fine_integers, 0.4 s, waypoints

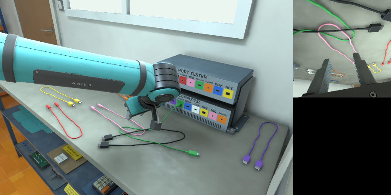R 514 -91 99, 18 61 -77, -96 27 -1, 40. Base. Camera 99 -491 465, 68 57 -46, 65 -76 1
51405,-9143,9855,-15298,20132,5395,3969,0,0,0

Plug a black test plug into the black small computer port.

43125,-7010,8596,-22031,16039,6570,3969,0,-3,0
